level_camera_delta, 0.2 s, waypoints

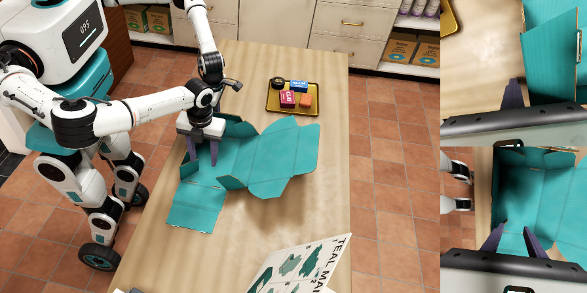R -55 809 699, 1 100 2, 96 0 -28, 55. L -19 860 929, 3 99 11, -28 11 -95, 0. Base. Camera 889, 0 73 68, 100 1 0

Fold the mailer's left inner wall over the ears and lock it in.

R502507501500500498499 L501508501499500500515 B500500500
